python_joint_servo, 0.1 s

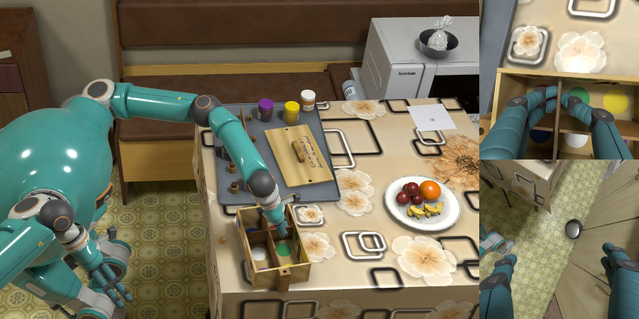R joints -40 82 118 140 117 -97 89, 286 -377 982, 39 -1 -92, 62 -73 28, 126, tips 0 -75 146, 12 74 147, -12 74 147. L joints 131 25 -91 56 -94 84 -10, 670 -6 807, 29 19 -94, 36 -93 -8, 0, tips 0 9 145, 12 -8 146, -12 -8 146. Torso joints 306. Base. Camera 649 -1217 2241, -7 72 -70, 99 12 3
right.servo_j([-0.700, 1.424, 2.058, 2.439, 2.040, -1.701, 1.562])
right.gripper.move(0.126)
right.move_thumb(0.000, -0.075, 0.146)
right.move_index(0.012, 0.074, 0.147)
right.move_middle(-0.012, 0.074, 0.147)
left.servo_j([2.289, 0.437, -1.595, 0.978, -1.647, 1.461, -0.170])
left.gripper.move(0.000)
left.move_thumb(0.000, 0.009, 0.145)
left.move_index(0.012, -0.008, 0.146)
left.move_middle(-0.012, -0.008, 0.146)
torso.move(0.306)
base.move(0.000, 0.000, 0.000)

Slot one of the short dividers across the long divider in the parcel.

left.servo_j([2.288, 0.436, -1.595, 0.977, -1.648, 1.461, -0.170])
left.gripper.move(0.007)
left.move_thumb(0.000, 0.012, 0.145)
left.move_index(0.012, -0.011, 0.146)
left.move_middle(-0.012, -0.011, 0.146)
